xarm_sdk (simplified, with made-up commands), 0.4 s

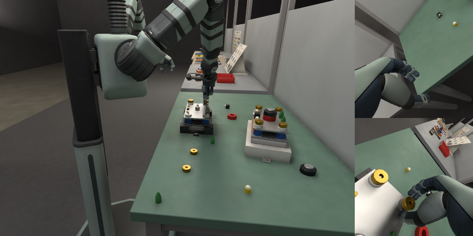R 421 -27 942, 0 0 -100, 54 84 -1, 33, tips 13 17 105, 20 62 105, 5 62 105, -9 34 55. L 373 390 1016, 0 -1 -100, -94 34 -1, 37, tips 12 -15 105, 20 -64 105, 5 -64 105, -8 -34 55. Base. Camera -75 -910 1248, 35 86 -37, 93 -37 1
right.set_servo_cartesian([421.1, -27.4, 941.8, -179.7, 0.0, 147.5])
right.set_gripper_position(349)
right.move_thumb(13.0, 16.5, 104.6)
right.move_index(19.7, 62.1, 105.3)
right.move_middle(5.4, 62.3, 104.8)
right.move_ring(-8.7, 33.9, 54.9)
left.set_servo_cartesian([373.0, 389.5, 1015.7, -179.6, -0.3, -110.1])
left.set_gripper_position(392)
left.move_thumb(12.2, -14.5, 104.5)
left.move_index(19.5, -64.3, 105.0)
left.move_middle(4.8, -64.4, 105.4)
left.move_ring(-8.3, -33.7, 55.0)
base.move(0.0, 0.0, 0.0)

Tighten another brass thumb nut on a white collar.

right.set_servo_cartesian([423.5, -28.2, 940.8, -180.1, -0.2, 200.3])
right.move_thumb(13.0, 16.5, 104.0)
right.move_index(19.7, 62.0, 105.3)
right.move_middle(5.4, 61.7, 104.7)
right.move_ring(-8.8, 33.9, 55.0)
left.set_servo_cartesian([373.9, 388.7, 1015.6, -179.7, -0.2, -110.1])
left.move_thumb(12.3, -14.2, 104.6)
left.move_index(19.5, -64.4, 105.0)
left.move_ring(-8.3, -33.7, 54.4)
